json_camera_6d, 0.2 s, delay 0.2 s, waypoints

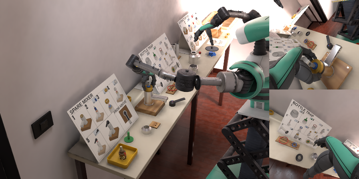R 437 -302 1940, 3 86 51, -78 -29 55, 96, tips 15 -12 123, 21 106 124, 4 106 125, -13 107 122, -28 104 102. L 82 -17 1827, 2 85 52, -77 35 -54, 45, tips 16 -17 125, 24 -77 126, 6 -76 126, -10 -43 56, -22 -42 51. Camera 1071, -3 -86 -51
{"right": {"position": [0.437, -0.302, 1.940], "rotation": [-0.620, 0.420, -0.663, -0.784, -0.295, 0.546], "gripper": 0.096, "thumb": [0.015, -0.012, 0.123], "index": [0.021, 0.106, 0.124], "middle": [0.004, 0.106, 0.125], "ring": [-0.013, 0.107, 0.122], "little": [-0.028, 0.104, 0.102]}, "left": {"position": [0.082, -0.017, 1.827], "rotation": [0.643, 0.383, -0.663, -0.766, 0.350, -0.540], "gripper": 0.045, "thumb": [0.016, -0.017, 0.125], "index": [0.024, -0.077, 0.126], "middle": [0.006, -0.076, 0.126], "ring": [-0.010, -0.043, 0.056], "little": [-0.022, -0.042, 0.051]}}

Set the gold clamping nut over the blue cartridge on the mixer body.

{"right": {"position": [0.437, -0.302, 1.939], "rotation": [-0.628, 0.416, -0.657, -0.777, -0.299, 0.554], "gripper": 0.096, "thumb": [0.015, -0.012, 0.123], "index": [0.021, 0.106, 0.124], "middle": [0.004, 0.106, 0.125], "ring": [-0.013, 0.107, 0.122], "little": [-0.028, 0.104, 0.102]}, "left": {"position": [0.081, -0.015, 1.826], "rotation": [0.997, 0.014, -0.081, -0.076, 0.510, -0.857], "gripper": 0.055, "thumb": [0.015, -0.012, 0.125], "index": [0.024, -0.083, 0.126], "middle": [0.006, -0.082, 0.126], "ring": [-0.010, -0.043, 0.058], "little": [-0.021, -0.041, 0.051]}}
